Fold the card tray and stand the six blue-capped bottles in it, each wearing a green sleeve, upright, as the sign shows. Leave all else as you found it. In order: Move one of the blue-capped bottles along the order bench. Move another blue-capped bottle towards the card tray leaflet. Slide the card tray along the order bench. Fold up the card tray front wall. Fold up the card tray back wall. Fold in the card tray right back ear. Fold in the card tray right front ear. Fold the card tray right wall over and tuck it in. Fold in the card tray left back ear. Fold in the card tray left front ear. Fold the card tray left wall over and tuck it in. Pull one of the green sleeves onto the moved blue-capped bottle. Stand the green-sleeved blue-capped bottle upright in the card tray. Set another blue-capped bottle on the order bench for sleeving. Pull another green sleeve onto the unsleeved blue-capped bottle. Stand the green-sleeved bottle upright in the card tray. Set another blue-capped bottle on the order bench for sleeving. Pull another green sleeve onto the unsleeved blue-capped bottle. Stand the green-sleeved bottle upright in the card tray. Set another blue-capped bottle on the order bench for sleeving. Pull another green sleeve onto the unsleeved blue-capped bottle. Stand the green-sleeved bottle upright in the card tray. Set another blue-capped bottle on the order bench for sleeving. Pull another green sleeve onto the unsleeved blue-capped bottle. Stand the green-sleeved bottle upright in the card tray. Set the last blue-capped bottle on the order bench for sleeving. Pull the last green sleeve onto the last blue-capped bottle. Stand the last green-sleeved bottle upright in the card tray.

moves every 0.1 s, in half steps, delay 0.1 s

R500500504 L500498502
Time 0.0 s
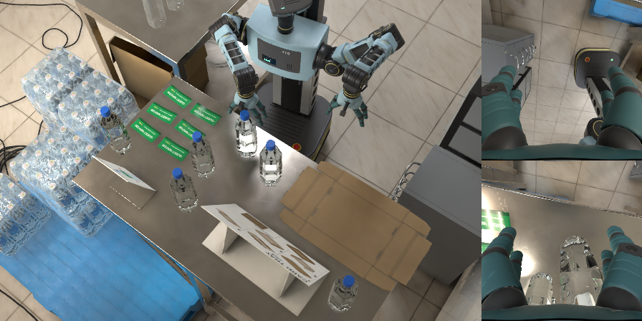C562 R480932529500600500589500455112t519434631i519566631m481566631r481434631e460896600 L571921517500600500411500545112t519566631i519434631m481434631r481566631e611892577

R500496504 L500496502
R500492504e502494498 L500492504e500492498
R498484502e502486498 L498484504e500484498
R498474502e500476498 L498474504e500474498
R498464504e500468498 L498464504e500466498
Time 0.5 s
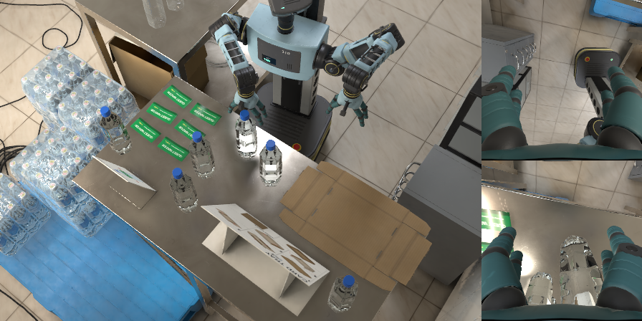C562 R480931529500600500589500455112t519434631i519566631m481566631r481434631e460896600 L571921517500600500411500545112t519566631i519434631m481434631r481566631e611891577

R500456504e500458498 L500456502e500456498
R500446504e500450498 L500446502e498448498
R500438502e504446496 L500438502e498442498
R498430502e506444496 L500428504e494438498
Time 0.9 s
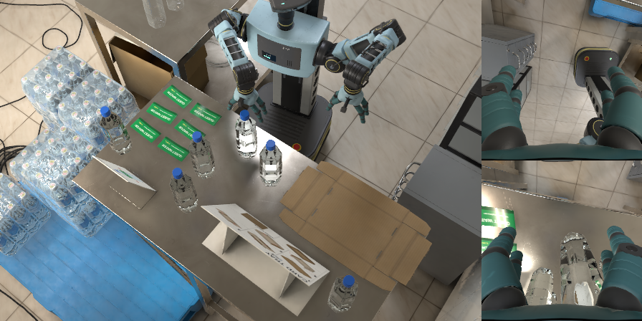C562 R480925529500600500589500455112t519434631i519566631m481566631r481434631e460890600 L571914517500600500411500545112t519566631i519434631m481434631r481566631e611885577

R498430502e506444496 L498430504e496438498
R498432504e504444496 L498432504e496438498
R500438504e502444498 L498436502e498440498
R500440504e500444498 L500438502e498440498
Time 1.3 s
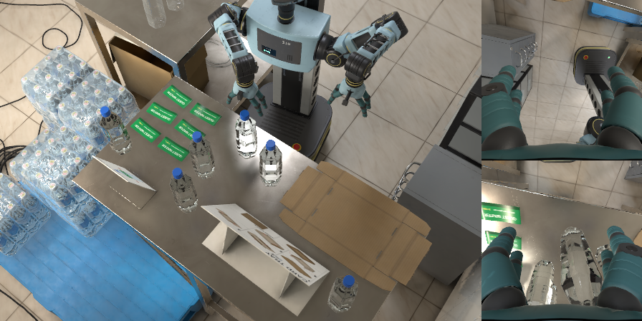C562 R480915529500600500589500455112t519434631i519566631m481566631r481434631e461881600 L571904517500600500411500545112t519566631i519434631m481434631r481566631e610875577

R500440504e500444498 L500438502e498440498
R498438502e502444498 L500438504e498440500
R498438502e502444498 L498438504e498440498
R498440504e502442498 L498440504e500440498
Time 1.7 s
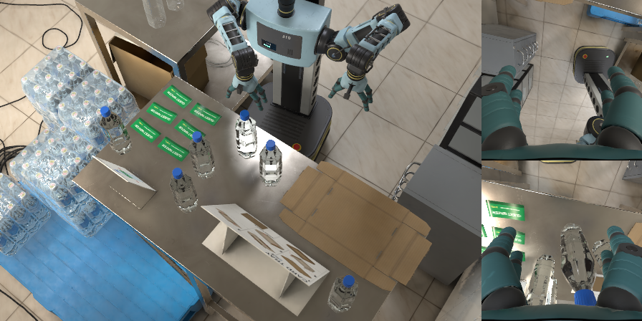C562 R480905529500600500589500455112t519434631i519566631m481566631r481434631e461872600 L571895517500600500411500545112t519566631i519434631m481434631r481566631e610866577

R500440504e502442498 L498438504e498440498
R500442504e500442498 L500440502e500442498
R500442504e500442498 L500442502e500442498
R500440504e500444498 L500440502e500440498
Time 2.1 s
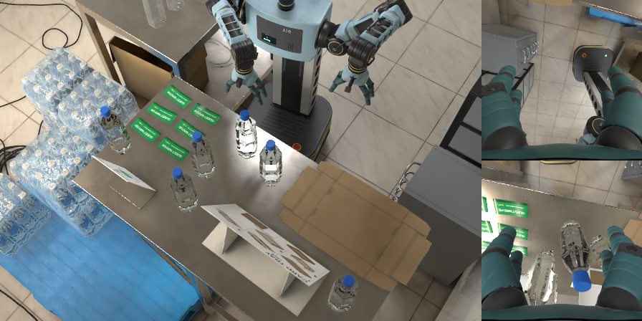C562 R480896529500600500589500455112t519434631i519566631m481566631r481434631e461862600 L571885517500600500411500545112t519566631i519434631m481434631r481566631e610857577

R498440504e500442498 L498440504e500440498
R498436504e502442498 L498436504e498440498
R498438504e502442498 L498438504e498440498
R498440504e502442498 L498440504e500440498
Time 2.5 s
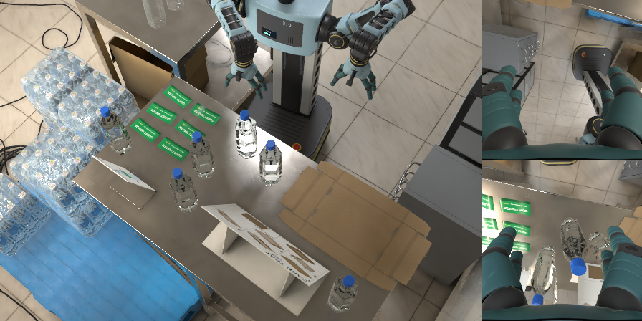C562 R480887529500600500589500455112t519434631i519566631m481566631r481434631e461853600 L571876517500600500411500545112t519566631i519434631m481434631r481566631e610848577

R500440504e502444498 L500440504e498440498
R500442504e502444498 L500440504e500442498
R500442504e500444498 L500442504e500442498
R498442504e500444498 L498440504e500442498
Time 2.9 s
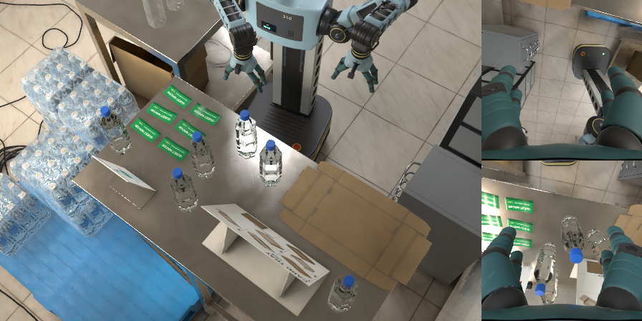C562 R480878529500600500589500455112t519434631i519566631m481566631r481434631e461844600 L571867517500600500411500545112t519566631i519434631m481434631r481566631e610839577

R498440504e502444496 L498440504e498440498
R498442502e502444498 L498440502e498442498
R498442504e502444498 L500440502e500442498
R500442504e500444498 L500442502e500442498
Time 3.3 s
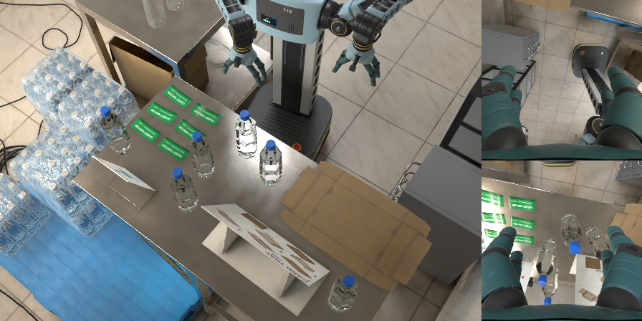C562 R480869529500600500589500455112t519434631i519566631m481566631r481434631e461835600 L571858517500600500411500545112t519566631i519434631m481434631r481566631e610830577

R500440504e500444498 L500440504e500442498
R500438504e502444496 L498438504e498440498
R498438504e502444496 L498438504e498440498
R498440504e502444498 L498440504e498440498
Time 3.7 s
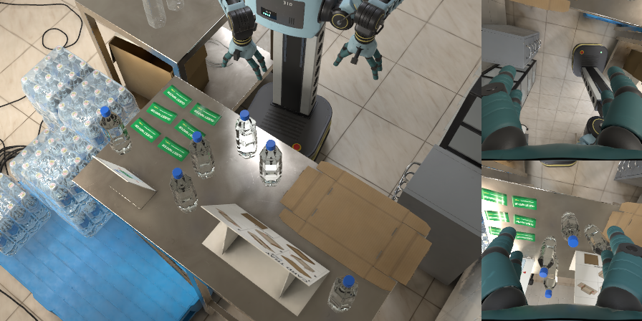C562 R480860529500600500589500455112t519434631i519566631m481566631r481434631e461826600 L571849517500600500411500545112t519566631i519434631m481434631r481566631e610821577

R498440504e502444498 L498440504e498442498
R498442504e500444498 L500442504e500442498
R500444504e500444498 L500442504e500442498
R500448504e498442498 L500446504e502444498
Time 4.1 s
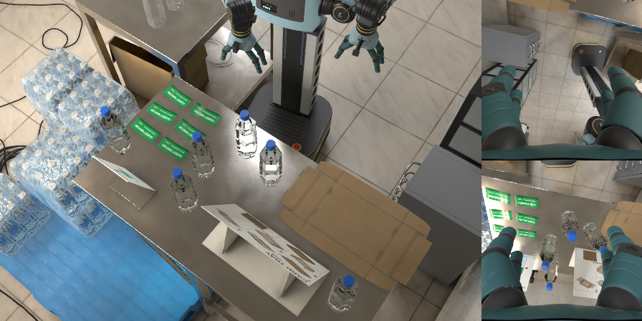C562 R480850529500600500589500455112t519434631i519566631m481566631r481434631e461815600 L571839517500600500411500545112t519566631i519434631m481434631r481566631e610809577

R500452504e496442500 L498452504e504444498
R498460504e496450500 L498460504e504454498
R498470504e498464500 L498470504e502466498
R498480504e500480498 L500480504
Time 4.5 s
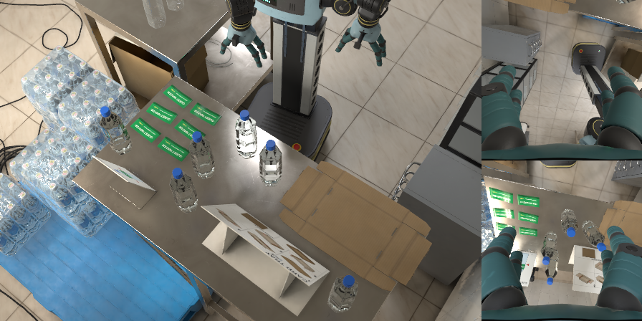C562 R480843529500600500589500455112t519434631i519566631m481566631r481434631e460808600 L571833517500600500411500545112t519566631i519434631m481434631r481566631e611803577

Re502492498
hold
hold
L498496504
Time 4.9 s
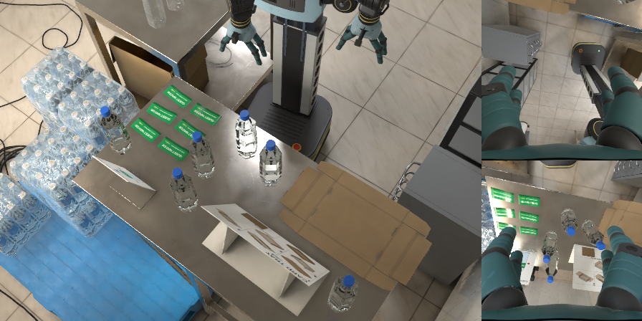C562 R480841529500600500589500455112t519434631i519566631m481566631r481434631e460805600 L571830517500600500411500545112t519566631i519434631m481434631r481566631e611801577

hold
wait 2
B500501500
B502506498
B505514496
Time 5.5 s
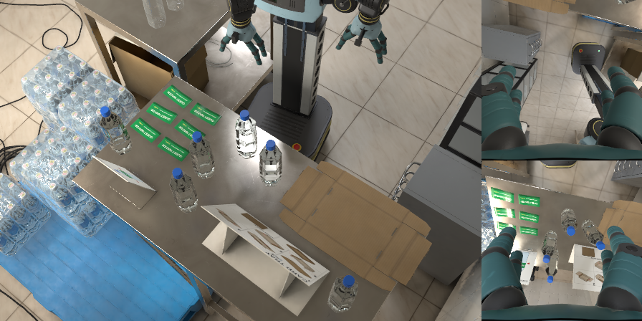C562 R480841529500600500589500455112t519434631i519566631m481566631r481434631e460805600 L571830517500600500411500545112t519566631i519434631m481434631r481566631e611800577

B508523494
B510531492
B513538490
B515544488
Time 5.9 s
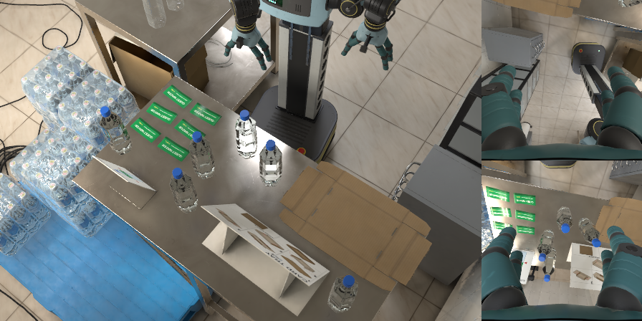C562 R485841522500600500588500453112t519434631i519566631m481566631r481434631e466805595 L575830509501600500411501547112t519566631i519434631m481434631r481566631e616800569

B517549487
B519554486
B520557485
B521559484
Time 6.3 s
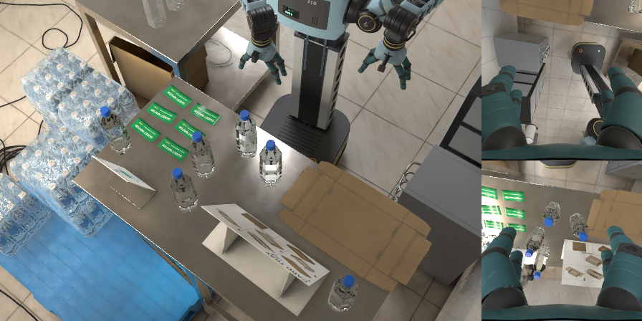C562 R496841508500600500587500450112t519434631i519566631m481566631r481434631e479805582 L586830491500600500413500550112t519566631i519434631m481434631r481566631e628801551

B521560483
B521561483
B521560484
B520557485
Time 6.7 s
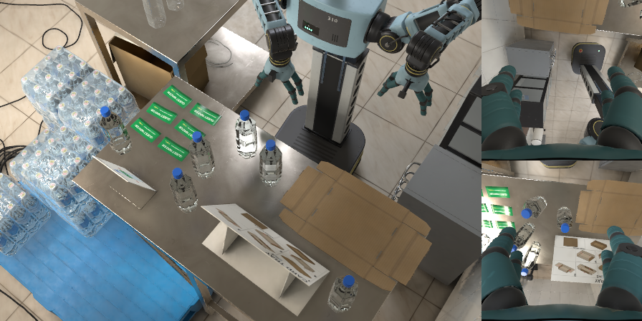C562 R508841489500600500584500446112t519434631i519566631m481566631r481434631e494805565 L598830468500600500416500554112t519566631i519434631m481434631r481566631e642801527

B519554486
B517549487
B515544488
B513537490
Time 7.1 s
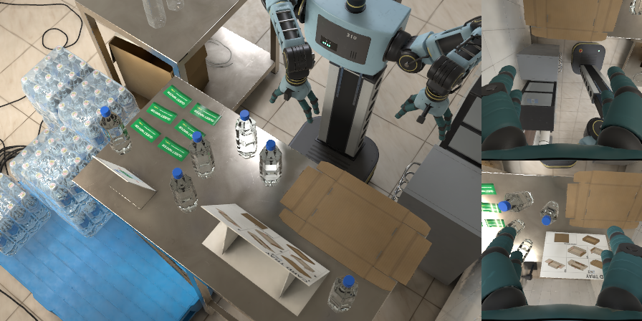C562 R518841473500600500582500442112t519434631i519566631m481566631r481434631e507805549 L607830449500600500418500557112t519566631i519434631m481434631r481566631e654800505

B511531492
B508523494
B505515495
hold
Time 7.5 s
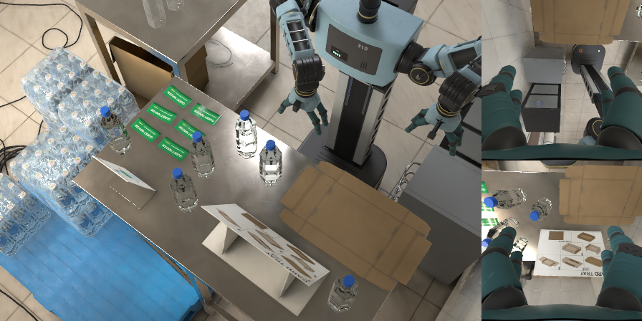C562 R523841464500600500580500441112t519434631i519566631m481566631r481434631e515805540 L611830438500600500419500559112t519566631i519434631m481434631r481566631e660800492

hold
hold
R500500506 B500500500
R508504498498496498500
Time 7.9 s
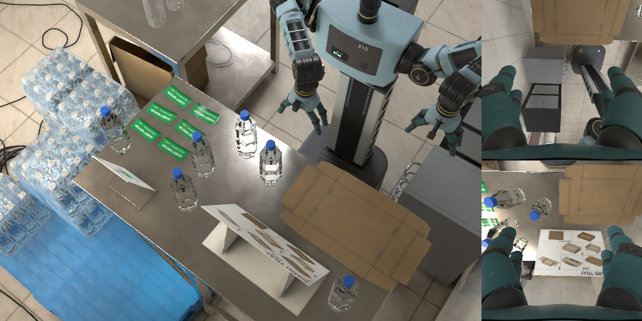C562 R523841465500600500580500440112t519434631i519566631m481566631r481434631e516805539 L610830438501600500420501559112t519566631i519434631m481434631r481566631e661800490

R516508490496486492500
R524510486492474484500
R532512484486462476500e484504502
R544514480478450468500e480504502
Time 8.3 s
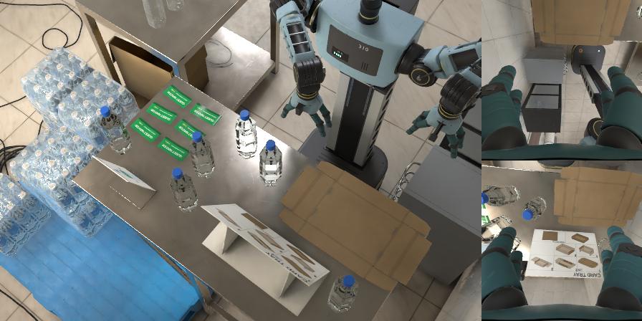C562 R526842462505600498585495447112t519434631i519566631m481566631r481434631e515805538 L611830437500600500419500559112t519566631i519434631m481434631r481566631e661801490

R556512474470440462500e476504504
R572508466460430456500e468508504
R586500460450424450500e462510506
R594488458436422446500e454512510
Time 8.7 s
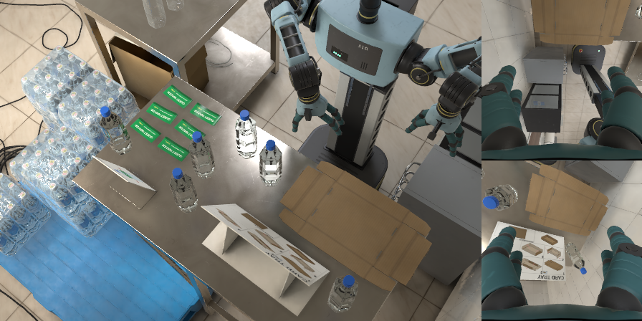C562 R535844458527596488593471479112t519434631i519566631m481566631r481434631e512806539 L611830438500600500420500559112t519566631i519434631m481434631r481566631e661800490

R598472460422422444500e448514512
R594452460408428444500e444516516
R586430462396438446500e440518518
R572412462386452450500e438522518
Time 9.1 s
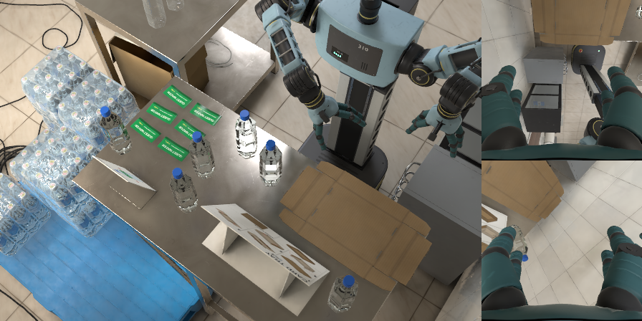C562 R551840450560575472579448533112t519434631i519566631m481566631r481434631e505807541 L611830437500600500420500559112t519566631i519434631m481434631r481566631e661801490

R552398462380468456500e436524522
R526392462376488464500e434528524
R494392462378510476500e432530528
R462402464386532490500e432532532
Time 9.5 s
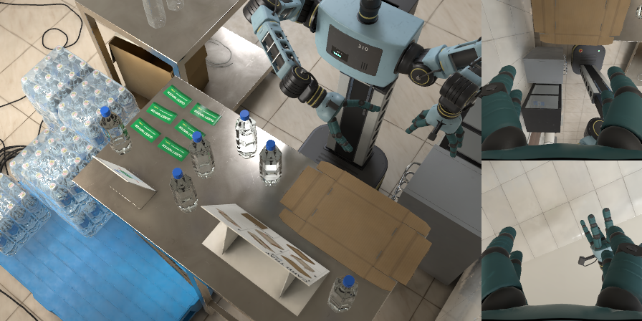C562 R561824443581533451559467574112t519434631i519566631m481566631r481434631e496810544 L611830437500600500420500559112t519566631i519434631m481434631r481566631e661801490

R430418466398550506500e434534534
R406444472414564522500e438534536
R388476482434574538500e442534538
R378512494458578554500e444536540
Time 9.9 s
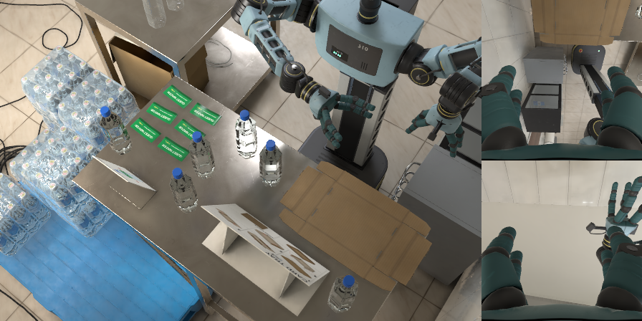C562 R551810437565500424576507565112t519434631i519566631m481566631r481434631e486815549 L611830438500600500420500559112t519566631i519434631m481434631r481566631e661800490

R376542512480574570500e448536542
R380574532502566582500e452534544
R382606552526556592500e456532546
R370634572550550594500e460528548
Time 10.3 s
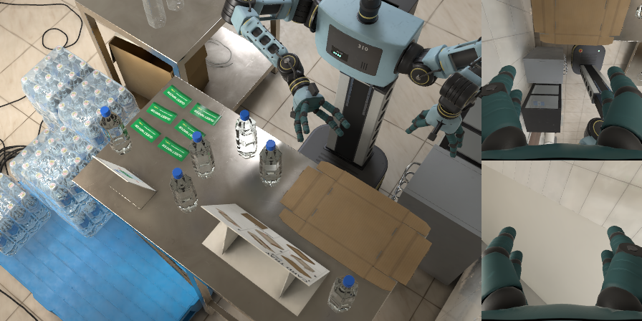C562 R531817437530506405585543530112t519434631i519566631m481566631r481434631e478820555 L611830437500600500420500559112t519566631i519434631m481434631r481566631e661801490

R352654592574544588500e464528548
R338670616596538574500e468526550
R334676640612532550500e470530548
R346672662618526528500e472534546
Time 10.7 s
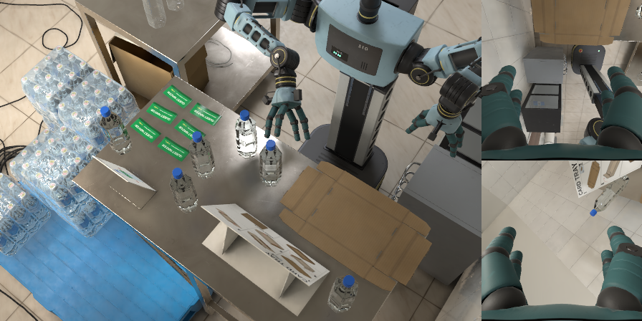C562 R507841450496546411567567532112t519434631i519566631m481566631r481434631e471825563 L611830438500600500420500559112t519566631i519434631m481434631r481566631e661801490

R372656676618516510500e474536544
R404632682612506496500e478534540
R434602676604496488500e482530534
R458576664590490484500
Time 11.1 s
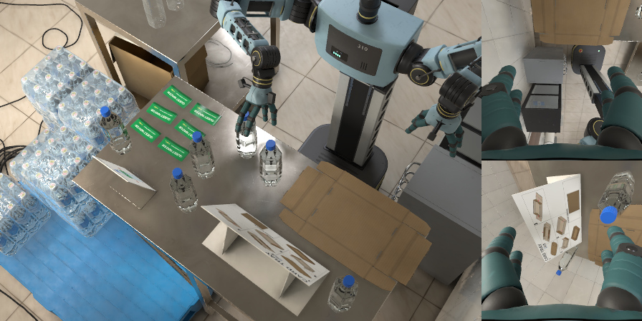C562 R487866476485587452566545560112t519434631i519566631m481566631r481434631e467831571 L611830438500600500420500559112t519566631i519434631m481434631r481566631e661801490

R476554644576486482500
R486536620562486482500
R492522592548486484500
R496512564534490488500
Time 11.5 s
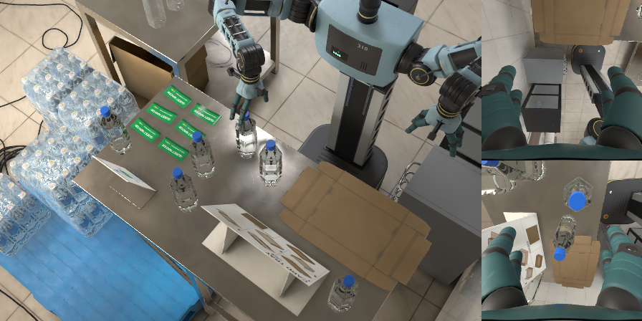C562 R483875499495599488563512576112t519434631i519566631m481566631r481434631e464834577 L611830438500600500420500559112t519566631i519434631m481434631r481566631e661801490

hold
R500502518
hold
hold
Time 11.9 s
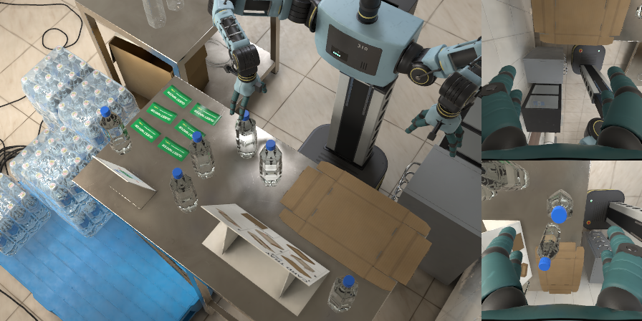C562 R482876505500600499561501579112t519434631i519566631m481566631r481434631e464835578 L611830438500600500420500559112t519566631i519434631m481434631r481566631e661801490

hold
hold
hold
R502498504
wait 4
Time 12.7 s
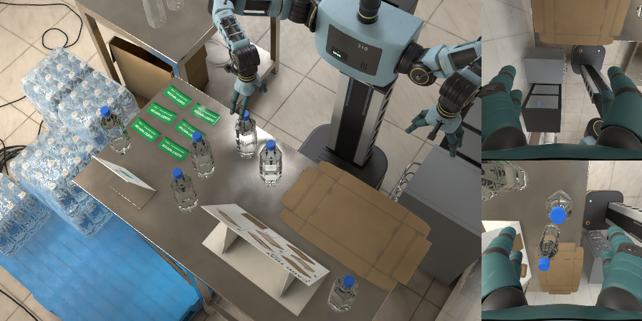C562 R483876505500600500561500579112t519434631i519566631m481566631r481434631e464835578 L611830438500600500420500559112t519566631i519434631m481434631r481566631e661801490

R500500504 L502500502
L506504496496502500500
L514508486490504502500
L524516474482508502500e522510510
L534522462474514502500e530516516
R502498502 L544530450466520502500e540522522
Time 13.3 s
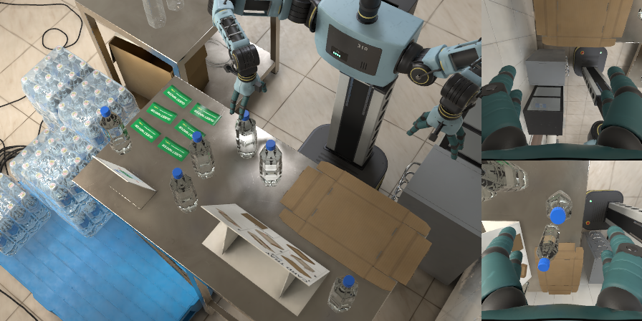C562 R482876505500600500561500579112t519434631i519566631m481566631r481434631e464835578 L613832435500600495421503561112t519566631i519434631m481434631r481566631e664802491

L550536440458528502500e550532524
L552542432450536500500e558542526
L548548426442546496500e562552524
L536550422436556492500e566564524
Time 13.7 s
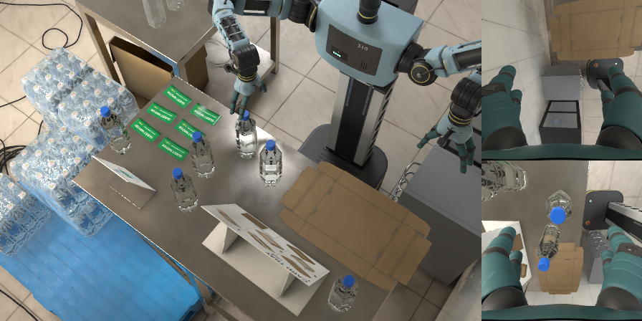C562 R482876505500600500561500579112t519434631i519566631m481566631r481434631e464835578 L620838425496596474431517570112t519566631i519434631m481434631r481566631e672808495

L514548424428570486500e566574520
L482544432418584482500e564586514
L442532446408598476500e562596508
L400508464392614470500e554606498
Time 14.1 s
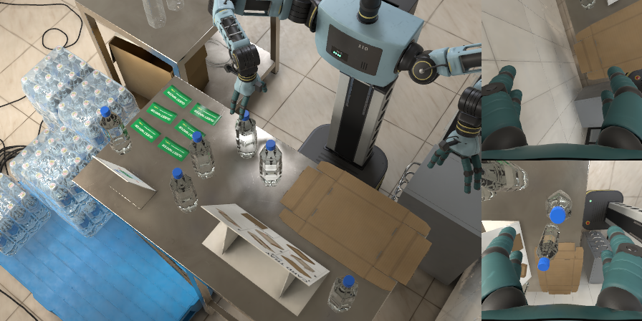C562 R483876505500600500561500579112t519434631i519566631m481566631r481434631e464835578 L623844413489584447455544578112t519566631i519434631m481434631r481566631e680817497

L368466476370624458500e542610484
L358416482346624442500e530606472
L366382490328610430500e514594460
L374374504320594426500e502580450
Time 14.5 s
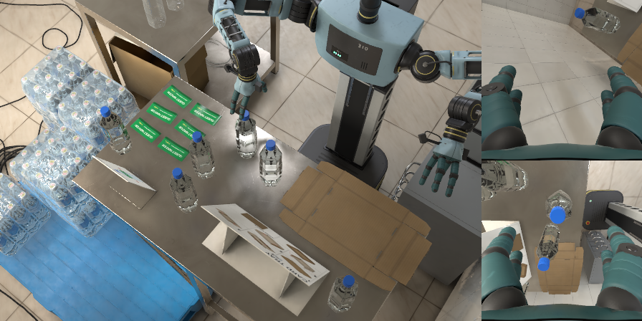C562 R483876505500600500561500579112t519434631i519566631m481566631r481434631e464835578 L607841405460546421511588545112t519566631i519434631m481434631r481566631e687833496

L378392522324578426500e490568440
L374428542330568428500
L368470564338564430500
L360514586342564428500
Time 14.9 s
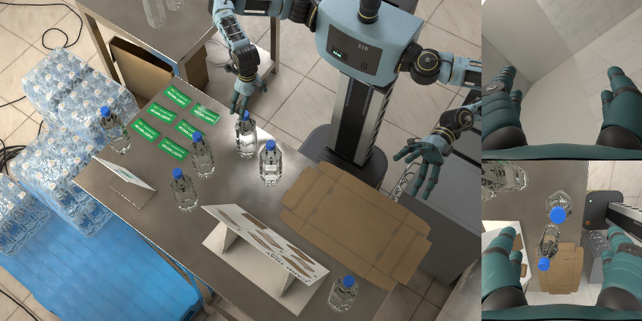C562 R483876505500600500561500579112t519434631i519566631m481566631r481434631e464835578 L587823406430495428547572449112t519566631i519434631m481434631r481566631e687844488

L358558604346566424500
L362602618348568420500
L376644620350570418500
L398680614354572414500
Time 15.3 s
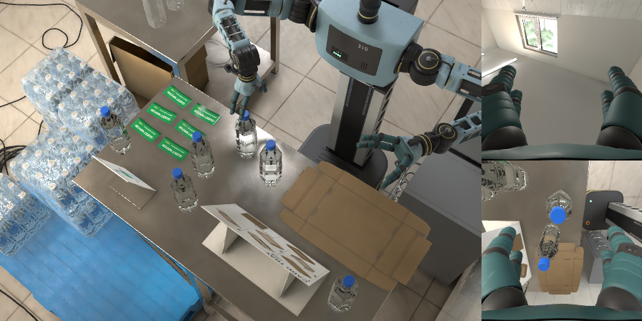C562 R483876505500600500561500579112t519434631i519566631m481566631r481434631e464835578 L565828420407485467534490407112t519566631i519434631m481434631r481566631e681849476

L426706598360574412500e442528434
Re502496498 L454720574366574410500e440512440
L484724548374574410500e440504446
L510716520380572408500e442496448
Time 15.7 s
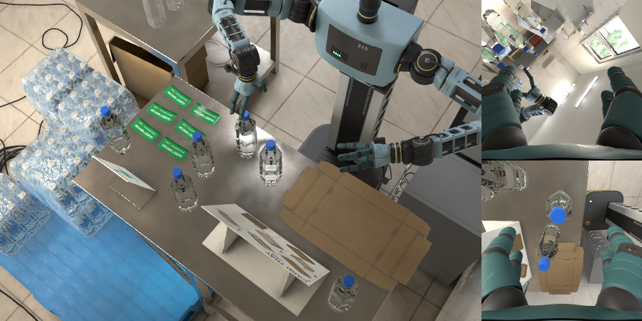C562 R482876505500600500561500579112t519434631i519566631m481566631r481434631e464835578 L550857437402520505481423439112t519566631i519434631m481434631r481566631e673853466

Re500506496 L532704494386570408500e442490454
L548676470396562412500e444488460
L558644452406556418500e450488466
L562614440416550422500e452486470
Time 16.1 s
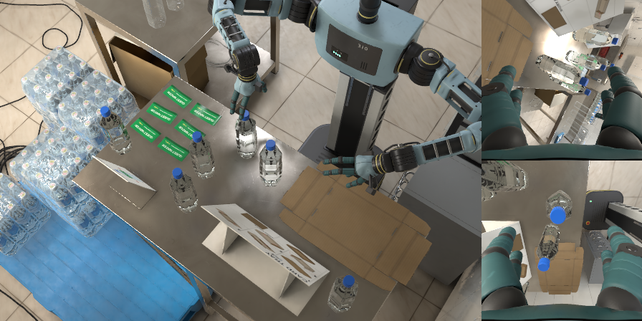C562 R482876505500600500561500579112t519434631i519566631m481566631r481434631e464835578 L553890438427567510433426505112t519566631i519434631m481434631r481566631e665853459

L562586434426542430500e456488474
L558562434436536436500e462490478
L550542438446528446500e466488482
L540526446456522456500
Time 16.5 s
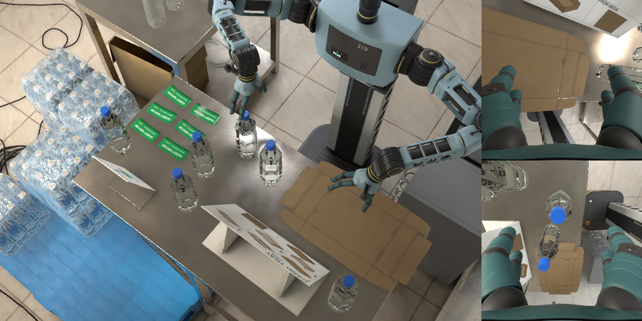C562 R482876505500600500561500579112t519434631i519566631m481566631r481434631e464835578 L563907428459591491418468548112t519566631i519434631m481434631r481566631e659851455

L532514458466516466500
L520506472476510476500
L512502486
hold
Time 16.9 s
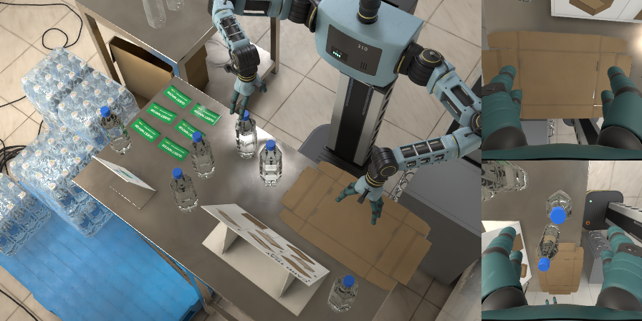C562 R482876505500600500561500579112t519434631i519566631m481566631r481434631e464835578 L569911420478594475420497560112t519566631i519434631m481434631r481566631e655849453

hold
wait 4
L502498504
hold
hold
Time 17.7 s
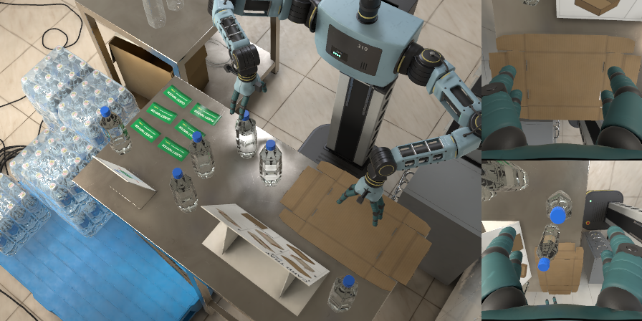C562 R482876505500600500561500579112t519434631i519566631m481566631r481434631e464835578 L569911419479594473420500561112t519566631i519434631m481434631r481566631e655849453

hold
R484534506500500498500t500502500i500498500m500498500r500502500 L484512486496502502500t500498500i500502500m500502500r500498500
R470562510t500512500i500488500m500488500r500512500 L468530468492502506500t500496501i500506502m500505502r500494502
R470564510t500512500 L448550448486502510500t500489503i500517504m500517504r500483504
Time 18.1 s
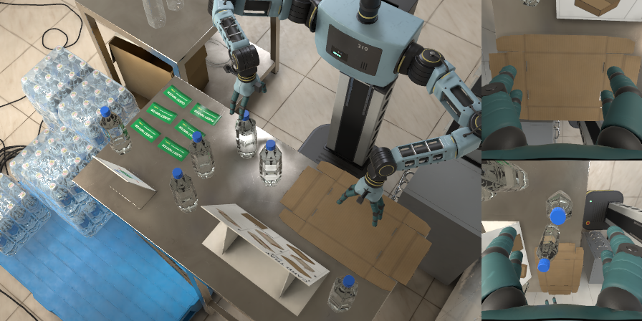C562 R482878505500600500561500579112t519436631i519565631m481565631r481435631e464836578 L569912418479594472421500561112t519565631i519435631m481435631r481565631e654849453

Rt500511500i500489500m500489500r500511500 L434566434482502514500t500497501i500505502m500505502r500495502
Rt500511500i500489500m500490500r500511500 L428576424480502516500t500492502i500513503m500513503r500487503
Rt500511500i500489500m500489500r500511500 L426584420478502518500t500505498i500492497m500493497r500507497
Rt500511500i500489500m500489500r500511500 L428588422478502518500t500505498i500492497r500508497
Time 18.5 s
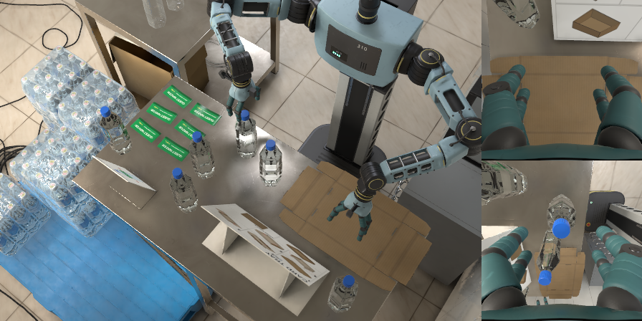C562 R478884506501600500561500579078t519454631i519548632m481549632r481452632e463840581 L557923406472589464421500562095t519557633i519446635m481446635r481554634e643854449

Rt500511500i500489500m500490500r500511500 L430588426478502518500e416544486
Rt500511500i500489500m500489500r500511500 L442586440478502516500
Rt500510500i500489500m500489500r500511500 L454578454482500514500
Rt500505500i500496500m500491500r500504500 L472556474486500510500
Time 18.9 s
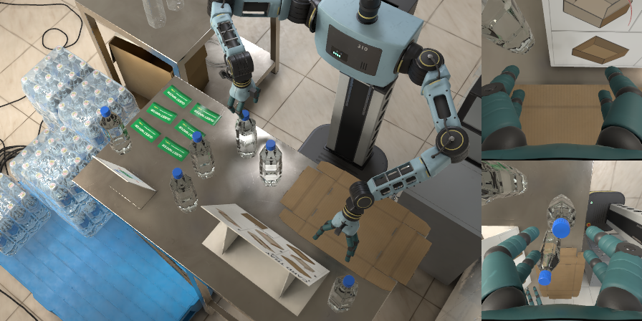C562 R478884506500600500561500579056t519466631i519537632m481538632r481463632e463840581 L548935396466583457422500562109t519563631i519438632m481438631r481562632e634859447

Rt500503500i500495500m500495500r500505500
Rt500503499i500496499m500497499r500504499
Rt500508498i500489498m500491498r500511498
Rt500500499i500498500m500499500r500502500
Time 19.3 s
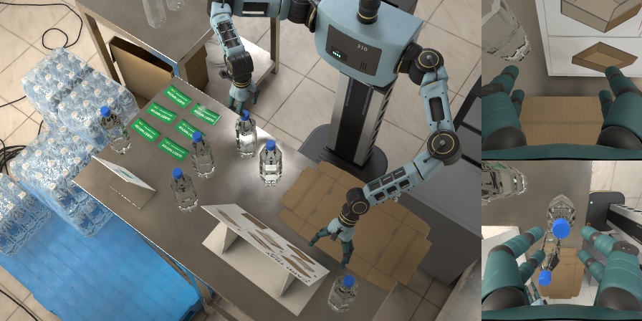C562 R478884506501600500561500579044t519471631i519531631m481531631r481469631e463840581 L545940393463580453422500562109t519563631i519437631m481437631r481563631e630863447

Rt500498500
Rt500496501
L502500502
Ri500501500r500499500 L502500500
L504500500
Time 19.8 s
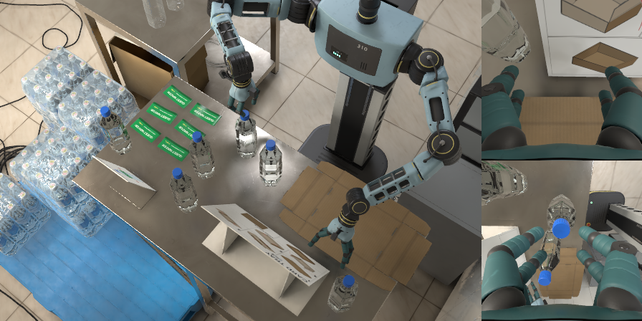C562 R478884506501600500561500579043t519470631i519529631m481530631r481471631e463840581 L545940393463580453422500562109t519563631i519437631m481437631r481563631e629863447

hold
hold
hold
R500532502t500505500i500495500m500495500r500505500 L500518502
